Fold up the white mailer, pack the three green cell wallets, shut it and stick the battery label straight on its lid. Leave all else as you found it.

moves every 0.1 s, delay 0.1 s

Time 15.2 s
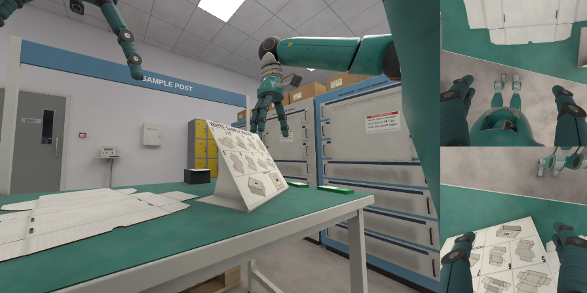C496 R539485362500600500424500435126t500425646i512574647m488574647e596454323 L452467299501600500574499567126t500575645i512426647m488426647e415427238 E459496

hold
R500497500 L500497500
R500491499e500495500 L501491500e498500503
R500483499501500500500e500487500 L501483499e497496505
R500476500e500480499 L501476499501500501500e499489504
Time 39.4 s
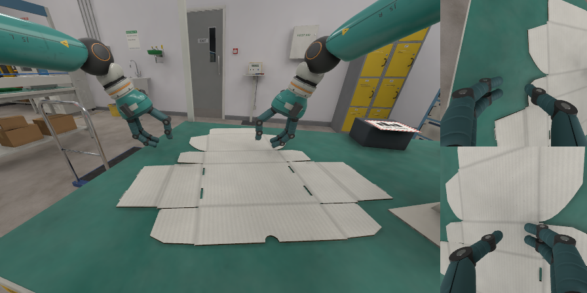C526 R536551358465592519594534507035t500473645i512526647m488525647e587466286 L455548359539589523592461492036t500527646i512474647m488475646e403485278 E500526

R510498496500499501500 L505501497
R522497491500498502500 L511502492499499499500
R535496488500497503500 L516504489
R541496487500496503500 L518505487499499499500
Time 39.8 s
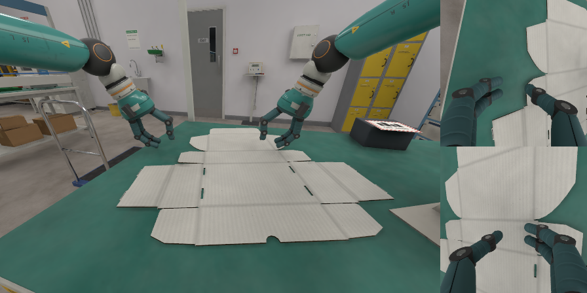C526 R542550356463591519593535509035t500473645i512526647m488525647e595465282 L458549357540589522592461493036t500527646i512474647m488475646e403485278 E500526

R545499491500498500500 L520506486498499499500
R543503496500499498500 L520506486498498498500
R533510499500500497500 L519507489
R521515501 L515507493
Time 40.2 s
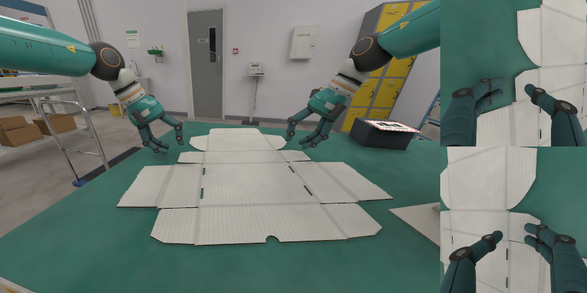C526 R561550353463591518593535511035t500473645i512526647m488525647e604466277 L467551351541589521591459496036t500527646i512474647m488475646e403487278 E500526

R509515501500500498500 L511506497
R502512501 L508505499
R499507500 L504503500
hold
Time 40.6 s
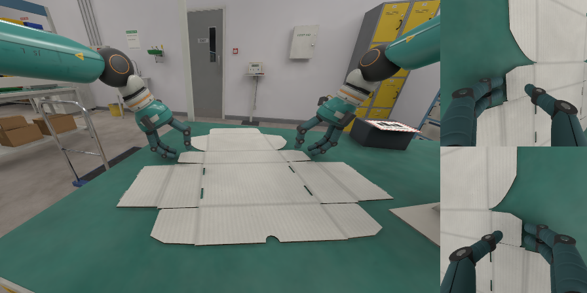C526 R564556353465592518594533511035t500473645i512526647m488525647e604470278 L471554350541589521591459496036t500527646i512474647m488475646e405488278 E500526

hold
hold
R494500500500501500500 L505501501
R490500500 L509501502
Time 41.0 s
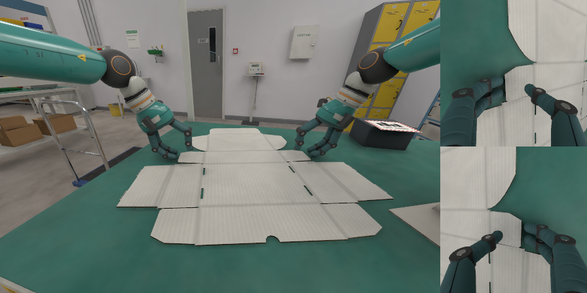C526 R563556353465592518594533511035t500473645i512526647m488525647e604469278 L472554350541589521591459496036t500527646i512474647m488474646e405488279 E500526

R490500500 L509500502
R494499500 L506499501499500501500
R496496499 L504496500
R497493500 L504493500
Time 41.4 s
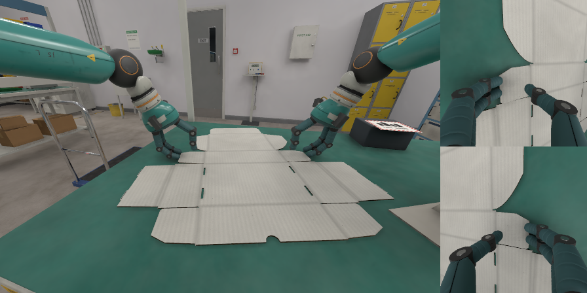C526 R560555353466592518594533511037t500473645i512526647m488530647e603468278 L474553351540589520591460496037t500527646i512473647m488472647e408487280 E500526

Rm500495499 Lm500503500
R499498500m500494499
Rm500493499 Li500502499m500504500
Rm500492498 L501499500i500501500m500505500
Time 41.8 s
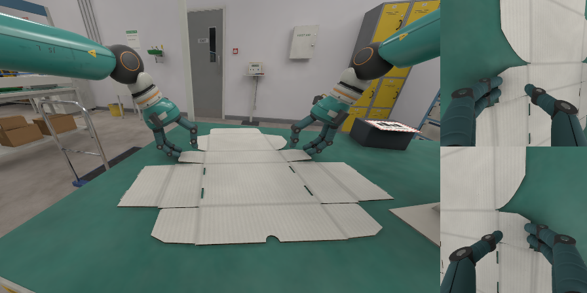C526 R560554353466592518594533511037t500473645i512526647m488530647e603468278 L475552351540589520591460496037t500527646i512474647m488471647e408487280 E500526

Rm500491498 Lm500506499
Lm500507499
R497499500500500501500m500491498e498497501 L502499500m500507498
R496498500m500491498 L504498499m500508498
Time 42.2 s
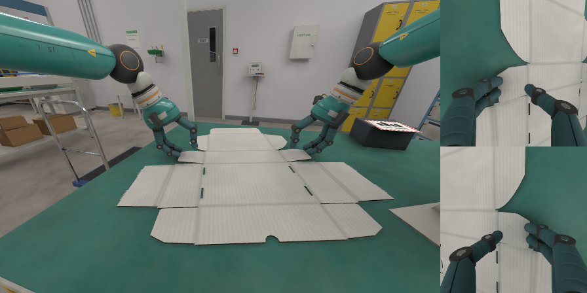C526 R560554353466592518594533511037t500473645i512526647m488529647e603467278 L475552351540589520591460496037t500527646i512475647m488471647e408487280 E500526

R495494500m500490498 L506494499501499500500
R494491499m500489498 L507490500m500510498
R492486499m500488498 L508486500500500501500m500512498
R490485499 L510485500500500501500m500513497
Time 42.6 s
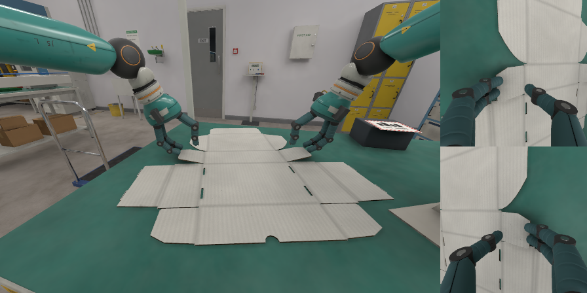C526 R559550353466592518594533511037t500473645i512526647m488529647e603464278 L476548351538590521592462497038t500527646i512475647m488469647e408484281 E500526

R488485500500499502500m500486497 L513485500500500501500m500514497
R486486499 L515486501500500501500m500515497
R483487499m500486497 L518487501500500501500m500515497
R481490499499500502500m500486497 L520490501500499501500m500515497
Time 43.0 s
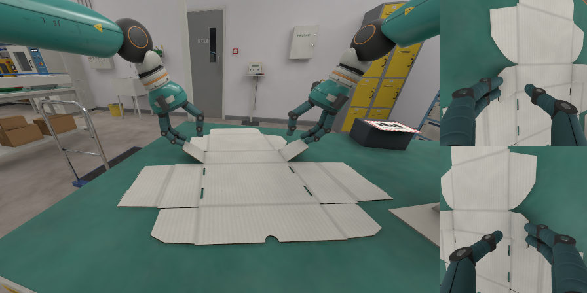C526 R555543353465592519594533512035t500473645i512526647m488525646e602460278 L480541351535591522594465497036t500527646i512475647m488474646e412480283 E500526

R479494499 L523493500
R478496498499500502500m500495500 L524496500
R476500498500499504500m500501502 L524501500500501497500m500500502
R476504498500499506500m500505503 L524505501500501495500m500495503
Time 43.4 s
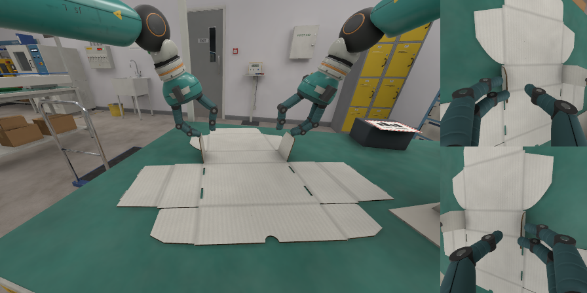C526 R546540352462591518592536512029t500473645i512525646m488514644e599459280 L490539352536591521593464497029t500527646i512475647m488487643e418479286 E500526

R476510499500499507500m500509502 L523510501500501493500m500492504
R477516499499498507500m500512503 L523515501500501493500m500489504
R480520499499498507500m500516504 L520518500500501493500m500485504
R483522499499499507500m500520505 L518519501500501493500m500485504
